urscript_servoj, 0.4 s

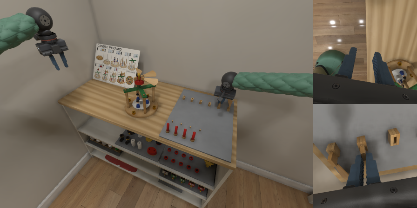R joints 94 40 -114 89 75 -60 69, 925 -255 58, 31 -7 -95, 23 97 0, 7. L joints 88 76 -75 96 91 -102 -98, 715 630 321, 0 0 -100, 88 -47 0, 31. Torso joints 672. Base. Head 11 40. Camera 147 20 640, 75 15 -65, 19 -98 0
servoj([1.6477, 0.6911, -1.9911, 1.5468, 1.3116, -1.0554, 1.2053]) # right
rq_move(239) # right
servoj([1.5314, 1.3315, -1.3064, 1.6821, 1.5837, -1.7880, -1.7074]) # left
rq_move(182) # left
set_torso([0.672])
set_base([0.000, 0.000, 0.0000])
set_head([0.1959, 0.6954])

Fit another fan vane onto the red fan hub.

servoj([1.6620, 0.6970, -1.9788, 1.5580, 1.3212, -1.0770, 1.2005]) # right
rq_move(255) # right
set_base([0.000, 0.000, -0.0001])
